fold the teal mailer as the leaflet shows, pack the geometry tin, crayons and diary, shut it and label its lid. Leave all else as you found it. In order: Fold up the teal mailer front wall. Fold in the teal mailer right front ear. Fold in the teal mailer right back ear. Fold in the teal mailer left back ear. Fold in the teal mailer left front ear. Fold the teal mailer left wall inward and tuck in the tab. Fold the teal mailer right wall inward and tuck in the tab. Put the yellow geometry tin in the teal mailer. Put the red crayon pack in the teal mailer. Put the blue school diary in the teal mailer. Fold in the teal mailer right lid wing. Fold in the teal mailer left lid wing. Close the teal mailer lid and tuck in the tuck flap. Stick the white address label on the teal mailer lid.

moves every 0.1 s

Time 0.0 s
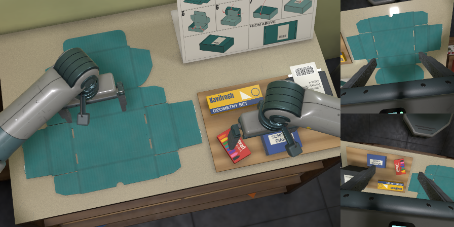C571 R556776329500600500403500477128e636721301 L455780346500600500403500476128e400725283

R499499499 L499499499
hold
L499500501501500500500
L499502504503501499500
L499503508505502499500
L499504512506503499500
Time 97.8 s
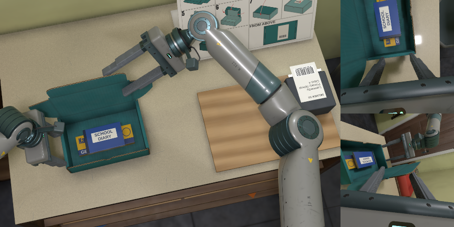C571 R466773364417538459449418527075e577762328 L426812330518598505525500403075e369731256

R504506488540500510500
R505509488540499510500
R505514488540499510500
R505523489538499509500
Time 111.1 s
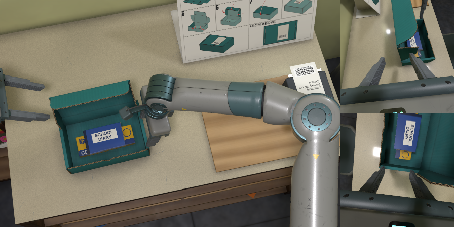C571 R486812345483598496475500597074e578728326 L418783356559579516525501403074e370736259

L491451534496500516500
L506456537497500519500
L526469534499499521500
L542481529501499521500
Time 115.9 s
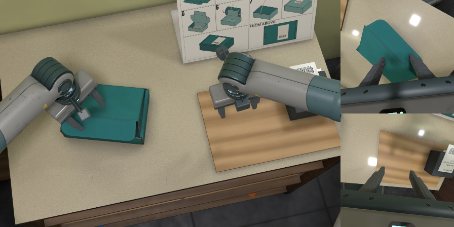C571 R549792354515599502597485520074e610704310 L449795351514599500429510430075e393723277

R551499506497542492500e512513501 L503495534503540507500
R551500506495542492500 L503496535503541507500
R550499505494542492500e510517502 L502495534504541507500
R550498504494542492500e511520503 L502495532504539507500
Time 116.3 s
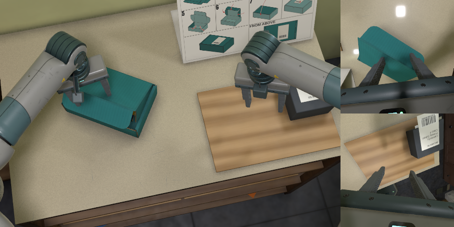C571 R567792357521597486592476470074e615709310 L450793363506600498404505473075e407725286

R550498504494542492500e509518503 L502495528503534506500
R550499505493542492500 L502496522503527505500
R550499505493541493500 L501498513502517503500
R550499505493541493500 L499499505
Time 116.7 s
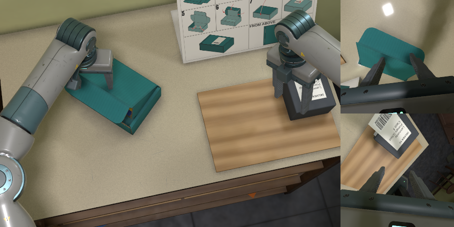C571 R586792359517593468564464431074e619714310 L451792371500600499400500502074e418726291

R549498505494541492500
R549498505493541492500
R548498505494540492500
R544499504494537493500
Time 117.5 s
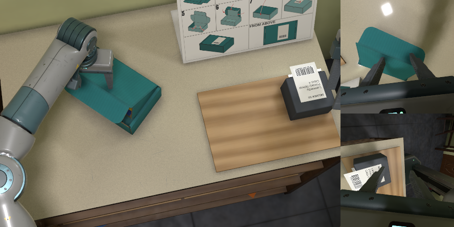C571 R612792363496586450494450414074e622724311 L451792371500600500400500503074e418726291

hold
hold
hold
hold
R499498498 L498500498
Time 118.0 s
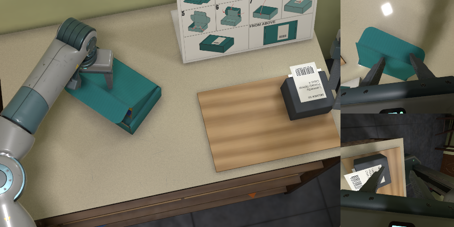C571 R612792363497586450494450414074e622724311 L450792371500600500400500503074e418726291

R498498498 L498499497
hold
hold
R499498498
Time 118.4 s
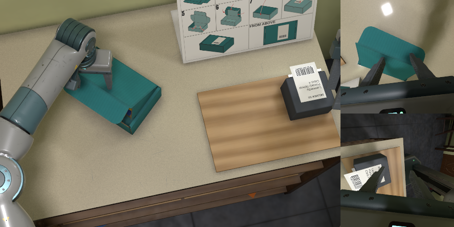C571 R612791363497586450494450414074e622724311 L450792371500600500400500503074e417726291

hold
R499498498501500500506 L500499498500500500460
R490498499503498501500 L502489501500500500460
R476498502507495503500e500491498 L505475506500500500460
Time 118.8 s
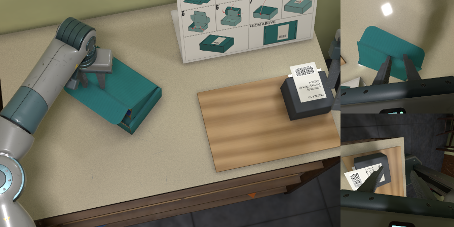C571 R610791363497588452496452413080e623723311 L450791371500600500400500503034e418726291

R458498505512491505500e501485495 L505457506500500500464
R443498507516487508500e504487493 L503445501500499500500
R433497508519484509500e506495494 L500449485499490500500
R427496510521483510500 L498461466496478500500
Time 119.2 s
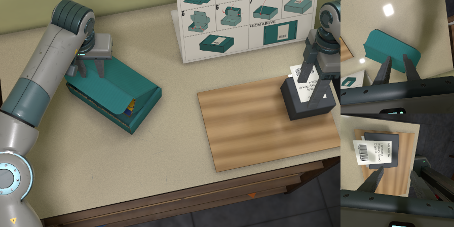C571 R591791366495595468514469406080e625718308 L452774370500600499400500496020e424718291

R424496511522483510500 L497478451494468500500e470479483
R423496512522483511500 L496490444492463499500e464483481
R423496511522483511500 L497497442491461499500
R424497511522483511500 L498499441491460499500
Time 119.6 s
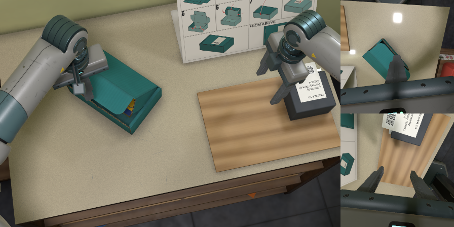C571 R564790370488599492536497407080e625716307 L451770352502600491411498454000e411711283

R424497511522483511500 L499501441491460499500
R424497512521483511500 L498501441491460499500
R424498513521483511500 L499504442490460499500e466493474
R425500515519483510500 L499506443490460499500e467493473
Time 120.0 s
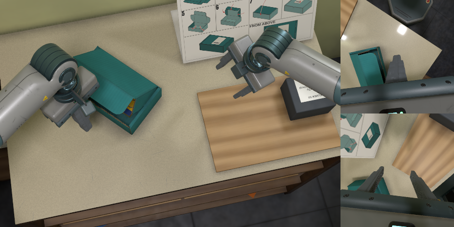C571 R538790374475596513553525419080e620716310 L451771332509598484443492418000e397707274

R426503518516485508500 L500509444490460499500e467495472
R427506522513487506500 L500510444491460499500e466496470
R429511526510490504500 L500512444491460499500e467496467
R431513530508491502500 L501511445491460499500
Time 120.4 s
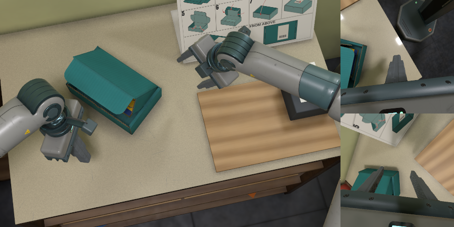C571 R516792381467592522562538432080e607718317 L451774315517597481482484403000e385704262

R433515532506492501500 L501510450492463499500
R433516533505493500500 L501508457493469499500
R433516533504493500500 L501505470495479499500
R433517533505494500500 L501503484497489499500
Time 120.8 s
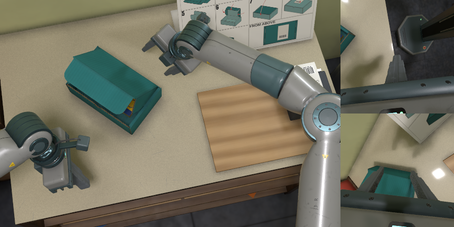C571 R489798393464591523569542441080e583725325 L451777299525595481521476405000e376703251

R435516533505494500500 L501500494
R437516532505494500500 L501500498499499500500
R444514528504494500500
R454512523504495500500
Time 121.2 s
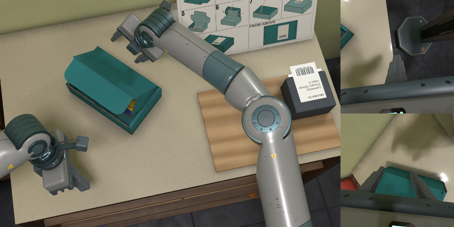C571 R467803404463590524573544448080e555736326 L451778299526595481523474406000e376703250

R471508514
R486503507
R498500502
hold
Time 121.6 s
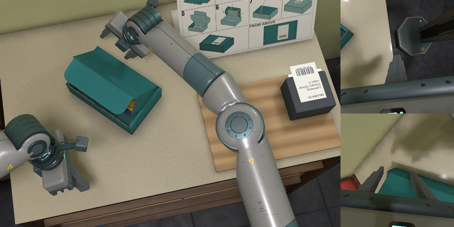C571 R461805407462589525574545450080e542741324 L451777298526595481523474406000e376703250

hold
hold
hold
hold
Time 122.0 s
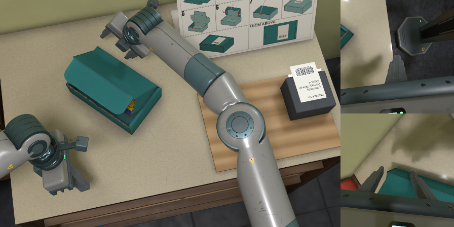C571 R461805407462589525574545450080e542741324 L451778298526595481523474406000e376704250

R504499498 L502498500
hold
hold
hold
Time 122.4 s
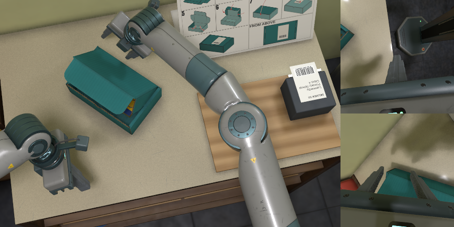C571 R462805407462589525574545450080e543741325 L452777299526595481523474406000e376703250

hold
R501509497
R500519497
R500530496500501500500
R500533496
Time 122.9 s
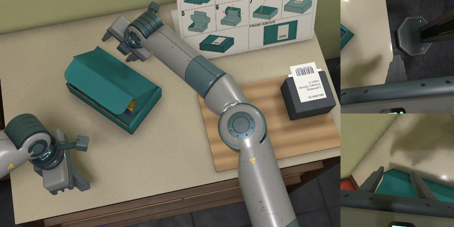C571 R462811407463589525574545450080e543744325 L452777299526595481523474406000e376703251

R499531495
R499527494
R494516490501498500500
R490507485500496500500
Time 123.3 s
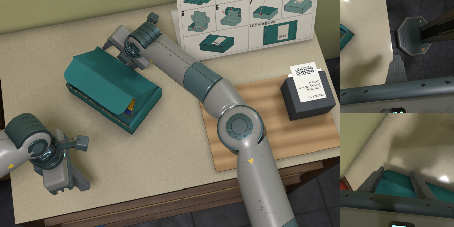C571 R461821405463589525574545450080e543749325 L452777299526595481523474406000e376703251

R482501480500491500500
R476499475500487500500
R473499472500484500500
R473499470500483500500
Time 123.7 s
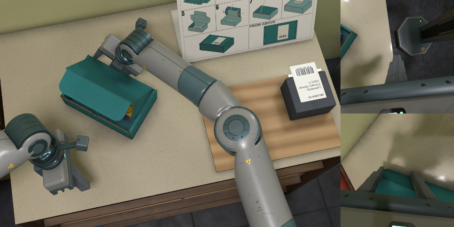C571 R454821399460589521579545459080e541749324 L452777299526595481523474406000e376703250

R474499468500482500500
R475499465500482500500
R477498464500482501500
R479498463500482501500
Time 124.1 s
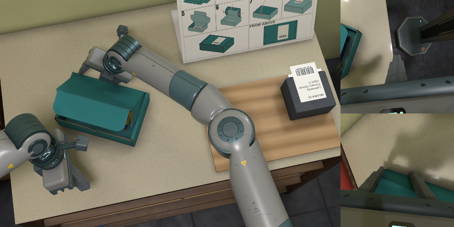C571 R445822388457589512586545477080e538750324 L452777299526595481523474406000e376703251

R482498462500482501500e492501498 Le501501503
R483499461500482500500
R485499459500481500500
R487499459500482500500
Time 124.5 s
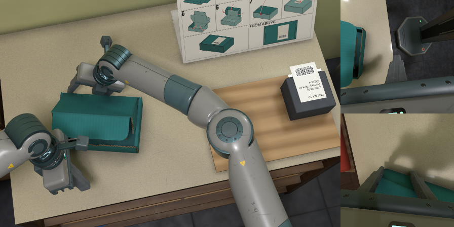C571 R437821373455589501589545499080e537749323 L452777299526595481523474406000e376703251

R490499460499482500500
R493499463499484500500
R496499469499486500500
R497499475500490501500
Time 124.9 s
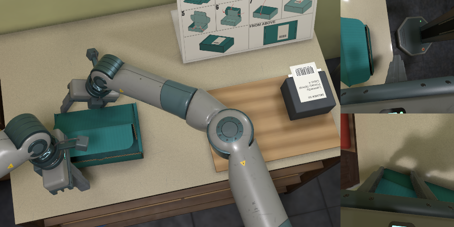C571 R434822361456589493588545515080e537750323 L452777299526595481523474406000e376703251

R499498484500494501500
hold
hold
hold
hold
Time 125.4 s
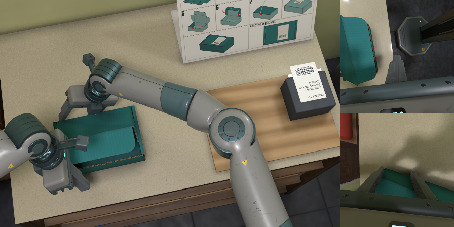C571 R433821356456589489586545522080e538750324 L452777299526595481523474406000e376703251

hold
hold
R501499500
hold
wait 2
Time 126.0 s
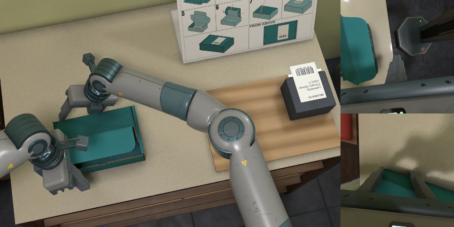C571 R433821357456589489586545522080e538750323 L452777299526595481523474406000e376703251

L497500513503500502540
L493500527506500504540e510497510
L488501543510501507540e515495514
L486501552512501508535e518494517
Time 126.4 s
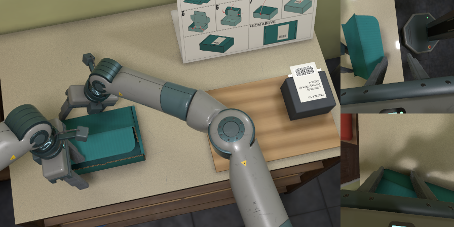C571 R433822357456589489586545522080e538750323 L449778307522596486523481405058e378702253

L485502556513501509500
L485504555513500509500
L488512544513500508500
L492521530513500506500
